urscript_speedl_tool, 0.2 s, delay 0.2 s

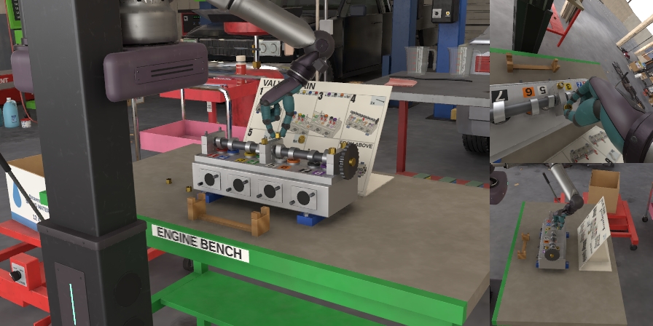R 72 325 1432, 0 100 -1, -98 0 -19, 2, tips 14 34 124, 16 58 126, 6 44 65, -9 41 58, -21 40 52. Base. Camera 499, -1 27 96, 100 3 0

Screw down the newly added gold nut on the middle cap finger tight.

speedl(in_tool([-0.002, 0.000, 0.004, -0.01, -0.03, 2.15]), a=5)
rq_move(255)
set_thumb([0.000, 0.000, 0.000])
set_index([0.000, 0.000, 0.000])
set_middle([0.000, 0.000, 0.000])
set_ring([0.000, 0.000, 0.000])
set_little([0.000, 0.000, 0.000])
set_base([0.000, 0.000, 0.00])
